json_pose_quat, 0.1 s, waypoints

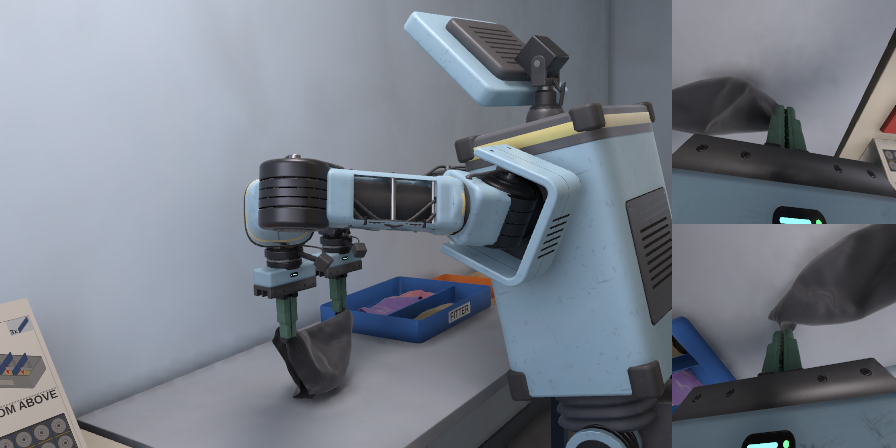R 476 74 143, 0 1 -100, 9 100 1, 2. L 397 330 166, 1 0 -100, 12 99 0, 2. Base. Camera -451 1272 534, 60 -78 -14, -79 -60 -5
{"right": {"position": [0.476, 0.074, 0.143], "rotation": [0.002, 0.046, 0.999, 0.003], "gripper": 0.002}, "left": {"position": [0.397, 0.330, 0.166], "rotation": [0.005, 0.059, 0.998, 0.000], "gripper": 0.002}, "base": [0.000, 0.000, 0.000]}

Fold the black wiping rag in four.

{"right": {"position": [0.456, 0.041, 0.198], "rotation": [0.000, 0.060, 0.998, 0.001], "gripper": 0.003}, "left": {"position": [0.368, 0.295, 0.208], "rotation": [0.001, 0.053, 0.999, -0.001], "gripper": 0.000}}
